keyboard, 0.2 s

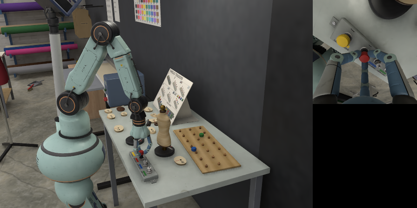R -107 718 1245, -1 100 0, 54 1 -84, 20, tips 0 -18 146, 14 8 146, -17 9 146. Base. Camera 782, -2 35 94, 100 5 0

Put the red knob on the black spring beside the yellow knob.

> x15 thumb 0 -4 3 index 5 3 5 middle -4 2 3
